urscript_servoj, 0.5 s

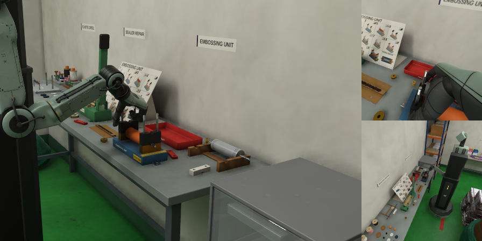R joints -88 -1 117 21 -78 9, -22 478 112, -41 1 -91, -1 100 1, 66, tips 19 -2 149, 19 113 150, 8 53 89, -13 48 80. Torso joints 688. Base. Camera 1340 -215 534, -79 55 -26, 56 83 3
servoj([-1.5404, -0.0176, 2.0493, 0.3657, -1.3531, 0.1513])
rq_move(109)
set_thumb([0.019, -0.002, 0.149])
set_index([0.019, 0.113, 0.150])
set_middle([0.008, 0.053, 0.089])
set_ring([-0.013, 0.048, 0.080])
set_torso([0.688])
set_base([0.000, 0.000, 0.0000])

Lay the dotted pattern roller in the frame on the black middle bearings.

servoj([-1.4578, 0.0565, 2.1650, 0.4087, -1.5552, 0.1578])
rq_move(110)
set_thumb([0.020, -0.002, 0.149])
set_index([0.019, 0.114, 0.150])
set_base([0.000, 0.000, -0.0002])
